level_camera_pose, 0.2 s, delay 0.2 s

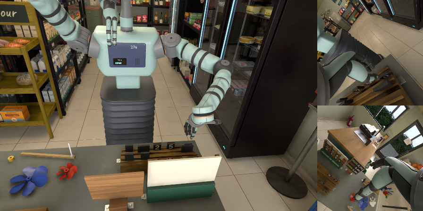R -140 161 658, 0 100 0, 14 0 -99, 81, tips 13 -10 103, 18 89 104, 3 90 105. L 181 592 697, 1 100 -7, 27 -7 -96, 16, tips 13 -25 105, 18 -54 105, 3 -54 105. Base. Camera 701, 3 53 85, 100 -5 0
R465540414500600500514500401081t500500500i500500500m500500500 L545648424501600493527493404016t500500500i500500500m500500500 B500500500

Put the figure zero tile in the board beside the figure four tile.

L545654425501600492515492401016t500500499i500501500
